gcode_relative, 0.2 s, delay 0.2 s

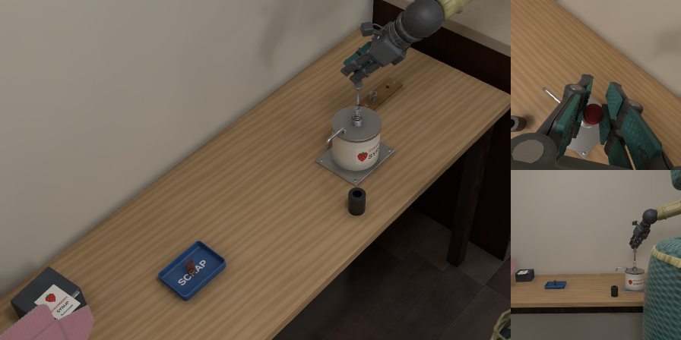R 724 -153 304, 65 7 -76, 11 -99 -1, 20. Base. Camera 272 1220 1502, 33 -60 -73, -91 -41 -7

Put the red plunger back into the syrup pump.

G91 G1 X0.0 Y0.0 Z0.0 A0.0 B0.0 C0.0 S10.4
